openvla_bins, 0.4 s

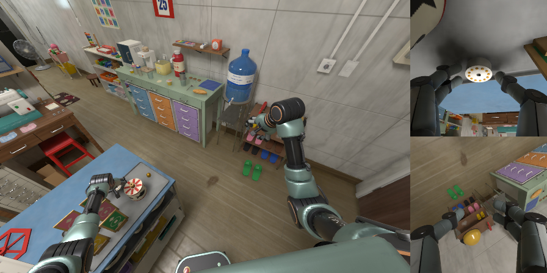R 229 -22 655, -7 24 97, -60 -78 15, 45, tips 0 -32 145, 12 30 146, -12 30 146. L -525 300 842, -26 41 87, -76 47 -45, 52, tips 0 35 146, 12 -34 147, -12 -34 147. Base. Camera 853, 0 -69 -73

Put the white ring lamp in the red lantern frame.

128 128 128 128 128 128 92 128 128 128 128 128 128 128 128 128 128 132 131 128 128 128 106 128 128 128 128 128 128 128 128 128 128 128 128
